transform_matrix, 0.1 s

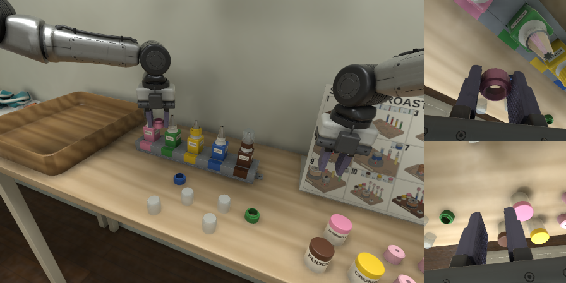R 110 -330 150, 0 0 -100, 0 -100 0, 24. L 151 119 138, 0 0 -100, 45 -89 0, 33. Base. Camera -349 -199 422, 82 25 -51, 33 -94 6
right matrix: 1.000 0.001 0.001 0.110 0.001 -1.000 0.003 -0.330 0.001 -0.003 -1.000 0.150; gripper: 0.024
left matrix: 0.893 0.450 -0.005 0.151 0.450 -0.893 0.000 0.119 -0.004 -0.002 -1.000 0.138; gripper: 0.033
base: 0.000 0.000 0.000

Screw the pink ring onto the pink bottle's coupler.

right matrix: 1.000 0.001 0.001 0.109 0.001 -1.000 0.002 -0.330 0.001 -0.002 -1.000 0.150
left matrix: 0.834 0.551 -0.004 0.171 0.551 -0.834 -0.001 0.163 -0.004 -0.001 -1.000 0.158; gripper: 0.029
